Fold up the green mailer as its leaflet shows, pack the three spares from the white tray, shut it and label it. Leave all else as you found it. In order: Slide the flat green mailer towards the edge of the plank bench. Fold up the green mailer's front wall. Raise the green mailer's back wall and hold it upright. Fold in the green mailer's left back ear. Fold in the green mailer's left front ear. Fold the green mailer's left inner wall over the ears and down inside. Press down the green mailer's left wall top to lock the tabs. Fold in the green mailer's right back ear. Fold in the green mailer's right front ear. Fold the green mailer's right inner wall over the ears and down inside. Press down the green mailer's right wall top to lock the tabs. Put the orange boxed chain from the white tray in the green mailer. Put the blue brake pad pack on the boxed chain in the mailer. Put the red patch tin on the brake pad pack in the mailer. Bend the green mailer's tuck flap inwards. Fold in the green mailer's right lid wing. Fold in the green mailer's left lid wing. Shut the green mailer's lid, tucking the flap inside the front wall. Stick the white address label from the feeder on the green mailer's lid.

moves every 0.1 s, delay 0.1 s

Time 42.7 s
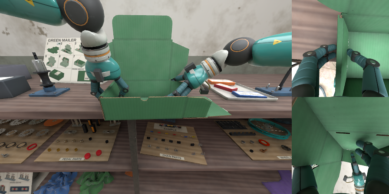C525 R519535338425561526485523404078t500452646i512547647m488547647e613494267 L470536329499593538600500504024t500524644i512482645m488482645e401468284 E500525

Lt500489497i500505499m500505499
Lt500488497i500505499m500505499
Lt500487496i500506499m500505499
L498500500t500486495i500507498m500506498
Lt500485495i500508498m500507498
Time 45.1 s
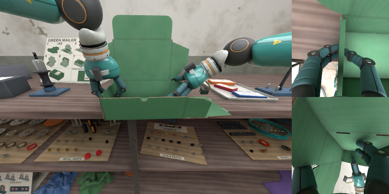C525 R519535338425561526485523404078t500452645i512547647m488547647e613494267 L470535329499593538600500504008t500514644i512489645m488489645e401467283 E500525

Lt500502500
Lt500501500
hold
L500491500499500499500t500501501i500497501m500497501
L500474498497501496500t500503502i500496502m500496502
L500461498496502491500t500504502i500495502m500495502
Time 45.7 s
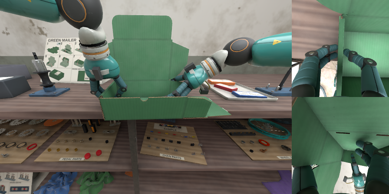C525 R519535338425561526485523404078t500452645i512547647m488547647e613494267 L470534328499593537600499504013t500516643i512486645m488486644e401466283 E500525

L500458499497503486500
Rt500501500 L501467501498503484500t500496501i500504501m500504501
L504484501499503484500i500504500m500504500e482497486
L506496501499502485500t500495500i500505500m500505500
Rt500502500 L506500500499502485500t500494500i500505500m500505500
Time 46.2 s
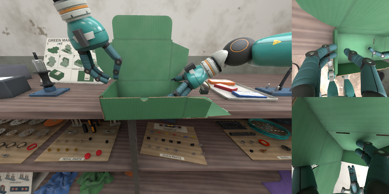C525 R519535338425561526485523404078t500452645i512547647m488547647e613494267 L471516327524592533597475499015t500516646i512484647m488485647e390460276 E500525

L506501500499503485500t500494500i500505500m500505500
L506501501499503486500t500494500i500505500m500505500
L505505502500502489500t500494500i500505500m500505500
L503514501i500505500m500505500
L501520500t500498499i500501499m500501499
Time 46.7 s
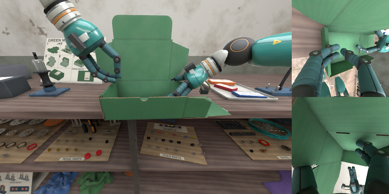C525 R519535338426562526485523404078t500452645i512547647m488547647e613494267 L475517327547583530587452495000t500508646i512491647m488491647e384465271 E500525

L500520501t500493497i500506498m500506498
L499518500t500485492i500511495m500510495
Ri500504500 L501522500499500500500t500483491i500513494m500509496
L502523500t500490495i500506497m500502499
Rt500503500 Lt500498499i500499500m500494503
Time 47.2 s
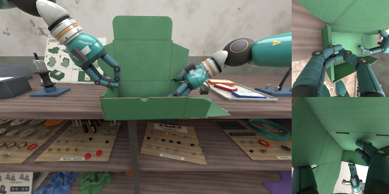C525 R519535338426562526485523404078t500452645i512546647m488547647e613494267 L475522328548582531587451495000t500504645i512498645m488502642e384468271 E500525

Ri500505501 Lt500499499i500498501m500492504
Lt500498499
Lm500491504
Rt500503501i500506501 L506515499499499503500t500497499
L507506499499498510500m500490504
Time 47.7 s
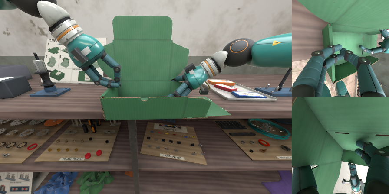C525 R519535338426561526485523404078t500452645i512546646m488547647e613494268 L474523328547583530587452495000t500507645i512496646m488504642e384468271 E500525

L507497499500497516500
Rt500503500 L506488500502496518500t500498499
Rt500503500 L504479501503496518500
L503477501502496519500i500501500e530473517
Rt500502500 L514487501503496518500
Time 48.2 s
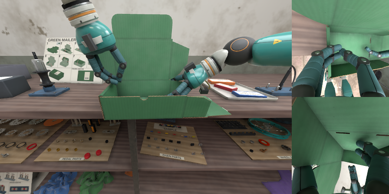C525 R519535338426561526485523404077t500453646i512547646m488547647e613493267 L476517327521592533598478499000t500505645i512495646m488495645e395461280 E500525

Rt500501500 L534503502506497517500
Ri500505501 L536524501506497515500
L520540501503498510500
L504548501500499505500m500501500
L498548500500500502500t500498500
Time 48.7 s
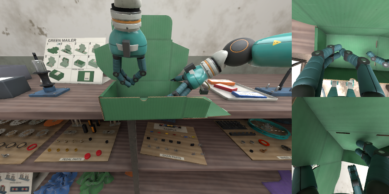C525 R519535338425561526485523404077t500453646i512547647m488547647e612494267 L488523328492591541600506505000t500505645i512496646m488494646e419460291 E500525

Rt500500501 L498539500
Rt500500501 L499528500500500500500
R505509499500497498500t500501500 L500516500t500498499
R511505499498492498500t500501500 L500510500
R517501500496489499500 Lm500501501
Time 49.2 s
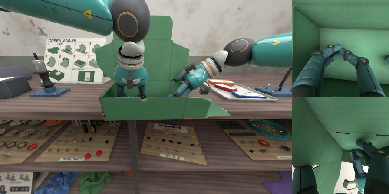C525 R519535337425562525487522403078t500452646i512546647m488547647e613494267 L487539328490590541599509505000t500505645i512495646m488495645e422469292 E500525

R520496500495488500500
R525494503496491496500t500500499i500501499
R534498507499497488500i500497499 L501509499
R534501508501503484500t500499499i500494499m500492500
R523500505502507485500t500499500i500489500m500488500 Lm500501501
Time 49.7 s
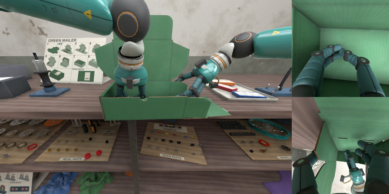C525 R532534338428569509503516401079t500453645i512550647m488547647e613490268 L487539328490591541599509505000t500505645i512495646m488495644e421469291 E500525

R510499495502507488500i500488500m500488500
R500500481502505491500i500488500m500495500
R484501475502502495500i500495500m500496500
R463501478501500498500i500495500 Lm500501502
R450502488503501499500t500507500m500496499
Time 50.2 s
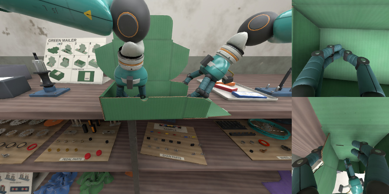C525 R536534332445581518497520402068t500451645i512536647m488535647e618482266 L487539328490591541599509505000t500505645i512495646m488495644e421469292 E500525

R447502499509502500500t500517499i500491498m500490498
R455502508512502502500t500528496i500483496m500482496
R474503514511502502500t500527495i500480496m500482496
R496502506504501501500t500499502i500506502m500508502
R517501488495499500500t500488504
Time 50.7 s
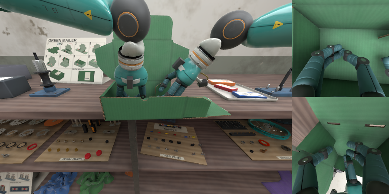C525 R514534332445577533493535406026t500477642i512520644m488519643e609486273 L487539328490591541599509505000t500505645i512495646m488495644e422469291 E500525

R530499475490497499500t500483504
R533499470488496499500t500489502
R525499477490497499500
R512500488t500500499
Rt500503499m500503500
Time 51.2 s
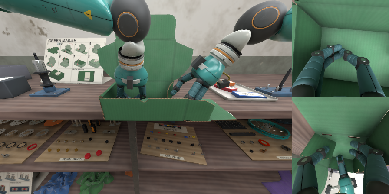C525 R526534321445582519497521402053t500462647i512532647m488531647e618481266 L487540327490591541599509505000t500505645i512495646m488497643e421469292 E500525

Rt500504499m500504500
hold
Rm500505500
hold
R503501500499500501500
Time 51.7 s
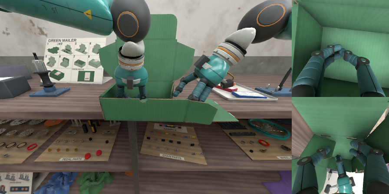C525 R527533320446582518498520402050t500465646i512533647m488532647e619481265 L487540327490591541599509505000t500505645i512495646m488497643e421469291 E500525

R519501497496500503500m500505500
R536501495493500505500
R543500494492501505500m500503499
R542499494492501505500 Lt500489494i500508496m500505499
R542500494492500506500 Lt500481489i500514493m500512496
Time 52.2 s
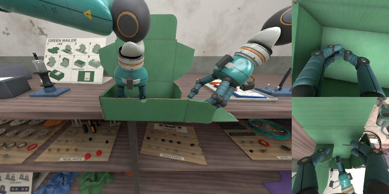C525 R542533317440580510496509401052t500465646i512533647m488536646e625479257 L487540327490591541599509505000t500505645i512496646m488497643e421469292 E500525

R538501489492500505500m500499500 Lt500478487i500516492m500514495
R521502471m500497501 Li500515492
R500502460
R476502475 L501508501
R463502502m500499500 Lt500487493i500509495m500508498
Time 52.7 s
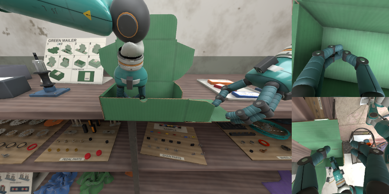C525 R552533304436577504495501400051t500465646i512533647m488534647e633474244 L487540327490591541599509505000t500501643i512498645m488498643e421469292 E500525

R475507529499500501500 Lt500494496i500504498m500503500
R491509544 Lt500500499i500499500m500498502
R489502544 Lt500502500i500498500m500496503
R476493537 Li500498500
R460491522m500498500
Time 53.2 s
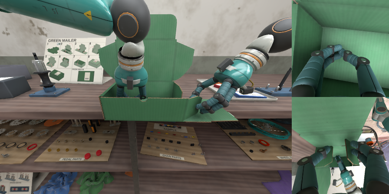C525 R540534320435576503496500400051t500465646i512533647m488535647e624483258 L487540327490591541599509505000t500504644i512496645m488497642e421469292 E500525

R452493508m500497500e477500527 Li500499501
R454498497 Lm500497504e500501501
R466501494
R499500501
R531500509500500500500 Li500501500
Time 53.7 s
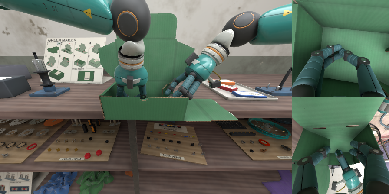C525 R519531322435576503496500400049t500466645i512533647m488531647e613484270 L487539327490591541599509505000t500505644i512495646m488497642e422468292 E500525

R548501508
R552503501m500501500
R553505493
R551506485m500501500
R547505476m500501500 Lt500500499
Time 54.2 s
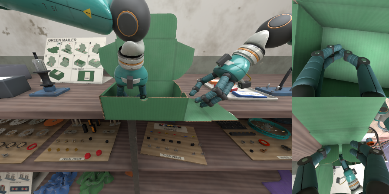C525 R545532322436576503495500400050t500466645i512533647m488532647e623481260 L487539327490591541599509505000t500505644i512495646m488498642e422468292 E500525

R540505473 Lt500500499
R522503484 Lt500500499
R506501496 Lt500499500m500496503
R500501501
Lt500499500
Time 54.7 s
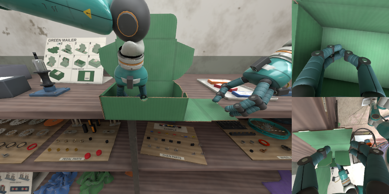C525 R559534313436576503495500400050t500466645i512533647m488533647e632476247 L487539328490591541599509505000t500505644i512495646m488498642e422468292 E500525

Lm500496504
Ri500501500m500501500
R505503492502501501500t500491500i500509500m500509500
R514506479505502503500t500483500i500518500m500518500
R520508471507502504500t500484500
R521508469508502504500
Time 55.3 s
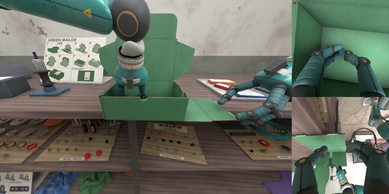C525 R563535307434574508494505400072t500455646i512544647m488544647e635474241 L487539327490591541599509505000t500505644i512495646m488497642e422468292 E500525

R521508469508502504500
R520508470508502505500
R515521478505502504500
R508540491
R489538504
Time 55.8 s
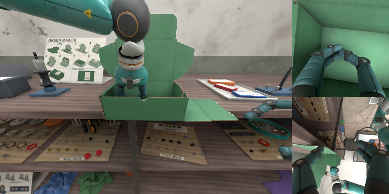C525 R572544293429568520489517402085t500448646i512550647m488550647e640463223 L487539328490591541600509505000t500505644i512495646m488497642e422468292 E500525

R466518514
R466491514498499498500
R483469507495498496500
R493459502491499495500
R488457501488502495500 Lt500501500
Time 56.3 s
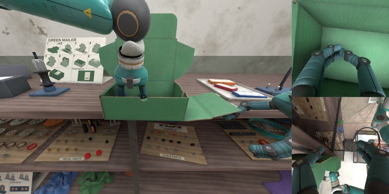C525 R561542296431571515491512401085t500448646i512551647m488550647e638471230 L487539327490591541599509505000t500505644i512495646m488497642e422468292 E500525

R478463502490505493500 Lt500501500
R470472503494509491500 Lt500499500
R466482505498511490500 Lt500499500
R465488509501512489500
R465494517502512489500e482512542
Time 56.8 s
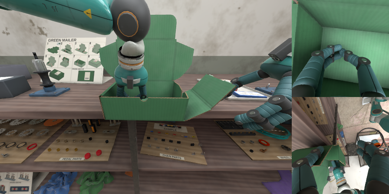C525 R549527297443581514480503402085t500448646i512551647m488550647e636465239 L487539328490591541599509505000t500506644i512496646m488497642e422468292 E500525

R467498527501511489500t500499500
R469500530501510489500
R471500527501510488500
R476498519505509489500
R482497509510507490500
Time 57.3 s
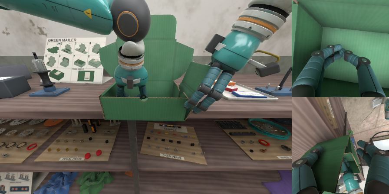C525 R531525311468591527460514409086t500448646i512551647m488550647e621472265 L487539328490591541599509505000t500506644i512495646m488497642e422468292 E500525

R489496500514504492500
R495495496516501494500
R497494498516498495500t500501500
R498494503516497496500
R499495505512498497500e498500501
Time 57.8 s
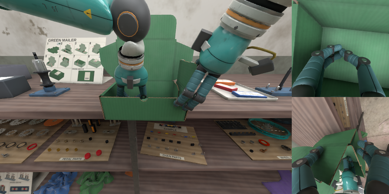C525 R527522311481583553460543419087t500447645i512551647m488551647e613474273 L487539328490591541599509505000t500506644i512495646m488497642e422468292 E500525

R499498504506499499500e499498501
Rt500501500
Rm500497500
Rm500496500
R496501503500493498500
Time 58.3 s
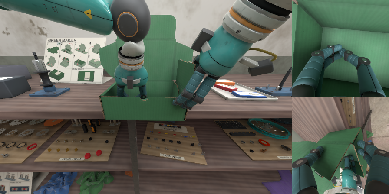C525 R526521312481578559462550422087t500448645i512551647m488553646e612474273 L487539328490591541599509505000t500506644i512495646m488497642e422468292 E500525

R490501506501483494500t500501500
R486502508499478492500t500501500m500496501
R482504508495478492500
R480509508490482493500
R480513509485490494500m500497500
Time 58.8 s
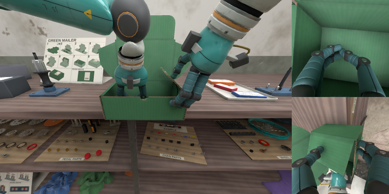C525 R520522315474584548494549413087t500448645i512553647m488551647e610472275 L487539328490591541599509505000t500505644i512495646m488497643e421468292 E500525

R486511502482492492500i500497500 Lt500499500
R496506490482487487500
R504504485486482486500m500499500
R509504489493478488500t500502500m500502500e492490505
R511506496500476490500i500501500e499492501
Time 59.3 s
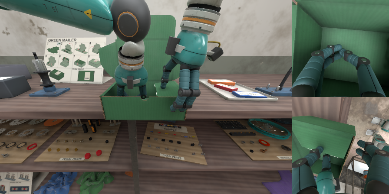C525 R517526311484597518525522406085t500447645i512550647m488549647e599468282 L487539328490591541599509505000t500505644i512495646m488497642e422468292 E500525

R512507501504474492500 Lt500490495i500508496m500503500
R511507504506473493500 Lt500482489i500514492m500510497
R511507505506473493500t500503500i500499500m500499500 Lt500479487i500516491m500513495
R509507507506476493500 Lm500512496
R507507511506481493500t500509500i500494500m500494500 Lt500482489i500514493m500512496
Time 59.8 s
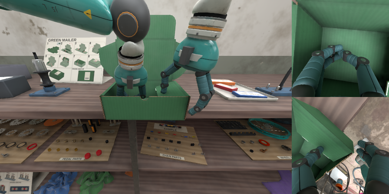C525 R523529312490597521569522431085t500448645i512551647m488550647e601466282 L487539328490591541599509505000t500501642i512498645m488498642e422468292 E500525

R505507512505484492500t500518500i500487500m500487500
R505507513505484492500t500521499i500484500m500485500 Lt500482490m500513497
R506509517506481491500t500511500i500493500m500493500 Lt500485491i500511494m500510497
R507512521507476488500t500509499i500493499m500493499 Lt500491495i500506497m500505500
R505512524507473486500i500495500e490497505 Lt500497498i500501499m500500502
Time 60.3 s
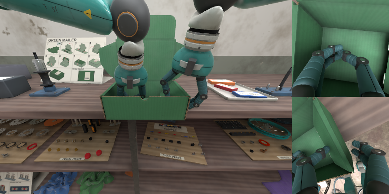C525 R526532319496595530592515463055t500464645i512537647m488537647e600466282 L487539328490591541599509505000t500501643i512498645m488499642e422468292 E500525

R501511523507472487500i500495500m500495500e489496506 Lt500503501i500497501m500496504
R499507517505479491500t500505500i500496500m500496500 Lm500496504
R500505507502491496500t500505500i500496500m500496500
R501500503501498499500t500505500i500496500m500496500 Lm500495504
Rt500505500i500496500m500496500
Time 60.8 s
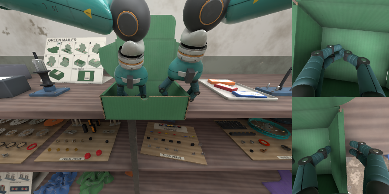C525 R526536327500593537600500498044t500469645i512530646m488530646e596465285 L487539328490591541599509505000t500505644i512495646m488498642e422468292 E500525

Rt500505500
Rt500506499i500497499m500497499 Lt500501499i500501500
Rt500506499i500497500m500497500 Lt500501500
Rt500507499i500496500m500496500
Rt500507499i500496500m500496500
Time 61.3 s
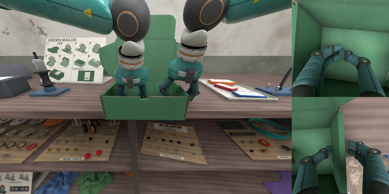C525 R526536327501593538600500498037t500472645i512526646m488525646e596465285 L487539328490591541599509505000t500505644i512496646m488498642e422468292 E500525

Rt500509498i500495499m500495499
Rt500509498i500495499m500495499
Rt500510498i500495499m500495499
Rt500510497i500495499m500495499
Rt500511497i500495499m500495499
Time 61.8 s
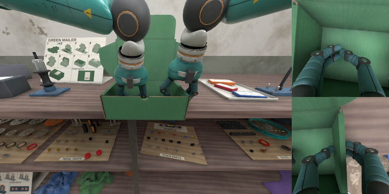C525 R526536327500593538600500498024t500477645i512519645m488519645e596465285 L487539328490591541600508505000t500506644i512496646m488498642e422468292 E500525

Rt500512497i500495499m500495499 Lm500494504
Rt500513496i500495499m500494499
Rt500514496i500494499m500494499
R502500501t500515495i500493498m500492498
Rt500516494i500492497m500491497
Rt500517494i500491497m500490497
R502500501t500518493
Ri500490497m500490497 Lt500501500
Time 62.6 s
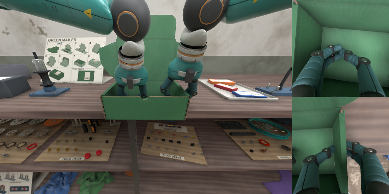C525 R526536327500593538600500498020t500479645i512516645m488516645e596465285 L487539328490591541600508505000t500506644i512496646m488498642e422468292 E500525

R502499501t500519492m500489496
Rt500520492i500489496m500488496
R502499501t500521491i500488495m500487495
Lm500493504
R502498501t500522491i500486495m500486495
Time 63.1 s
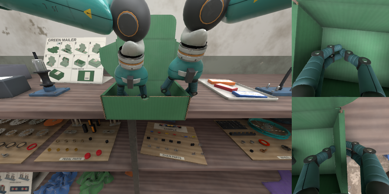C525 R526535327501593537600500498017t500481645i512515645m488515645e596465284 L487539328490591541600508505000t500506644i512496646m488498642e422468292 E500525

Rt500520491i500486495m500486494
Rt500520491i500486495m500485494 Lt500495498i500504499m500498503
Rt500517492i500486495m500485494 Lt500486493i500511495m500505500
Rm500485494 Lt500479487i500516491m500511496
Ri500486494m500484494 Lt500480488
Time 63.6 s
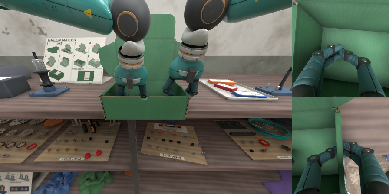C525 R527535327501593537600500497004t500490643i512511644m488511644e596464284 L487539328490591541599509505000t500504643i512497645m488498642e422468292 E500525

Rm500485494 Lt500482489i500514492m500511496
Rt500508496i500493497m500493497 Lm500511497
Rt500500499i500501500m500501500 Lt500483490
Rt500499500i500502500m500502500 Lt500482490
Rt500497500i500503500m500503500 Lt500485492i500511494m500509498
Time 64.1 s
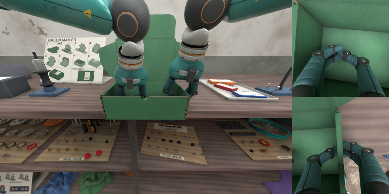C525 R527535327501593537600500497007t500489643i512512645m488513645e596464284 L487539328490591541599509505000t500501642i512498645m488499641e421468292 E500525

Rt500497500i500502499m500502499 Lt500491495i500506497m500504500
Lt500498499i500501500m500499503
Lt500503501i500497501m500495504
R500501500
R501490500499500502500 Lm500494504
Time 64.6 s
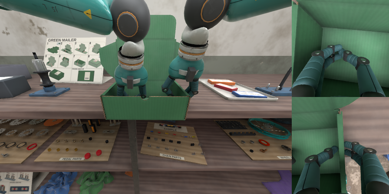C525 R527535327501593538600500498013t500486643i512515644m488516645e596464284 L487539328490591541600508505000t500504644i512496646m488499642e422468292 E500525

R502472501497500504500 Lt500501500
R502460501496499509500t500499500i500501500
R501458501497497514500t500496502i500504502m500504502
R498469501498497516500t500500502i500500502m500500502
R496486501499497516500i500499502m500499502 Lt500501500
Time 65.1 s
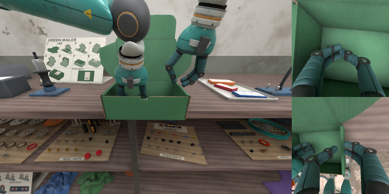C525 R527518327484593534599516500017t500484644i512517645m488517646e603458280 L487539328490591541600508505000t500505644i512495646m488498642e422468292 E500525

R494497501499498515500t500503501i500497501m500496501 Li500501500m500494504
R494500501499498515500t500504500i500496500m500495500
R493500500499497515500t500504500i500495500m500494500
R494501500499497514500t500504500i500495500m500494500 Lt500495498i500504498m500498503
R496506501499498510500t500504500i500495500m500495500 Lt500486493i500511495m500505500
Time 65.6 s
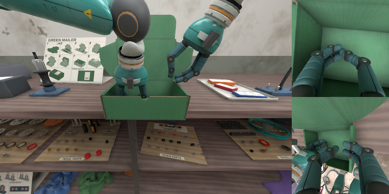C525 R523515327457585530590544504007t500488645i512513647m488512647e612462273 L487539328490591541600508505000t500505644i512496646m488498642e422468292 E500525

R499516501500500505500t500504500i500495500m500494500 Lt500479488i500516492m500511497
R499520501t500504500i500495500m500495500e501507499 Li500515492
R500520500500500500500t500504501i500495500 Lm500511497
R500519500t500506498i500495498m500496498
R499523500t500515493i500489495m500491496 Lm500511496
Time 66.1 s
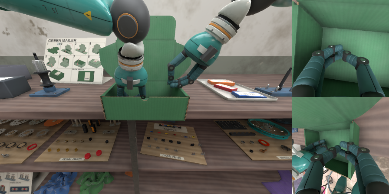C525 R522521327451582531587549506000t500493646i512506647m488501645e614466271 L487540328490591541599509505000t500501642i512498645m488499642e421469292 E500525

R498523499t500508496i500495498m500499500 Lt500482489
R497521499t500504498i500499500m500505502 Lt500488493i500509495m500507498
Rt500503499i500501501m500509503 Lt500494497i500504498m500501501
Rt500504498 Lt500501500i500499500m500496504
Rt500504498 Lt500503501i500498501m500494505
